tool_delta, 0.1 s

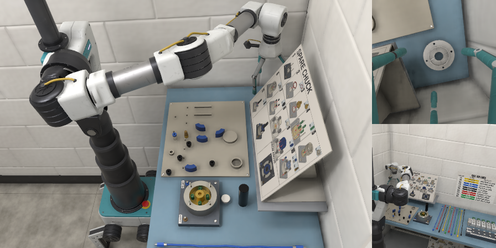R 226 951 992, 0 100 1, 73 -1 68, 126, tips 0 -69 200, 60 35 200, -60 35 200. Base. Camera 1073, -7 76 64, 100 9 0

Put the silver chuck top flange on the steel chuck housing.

R501513557499499506499t500500500i500500500m500500500 B500500500
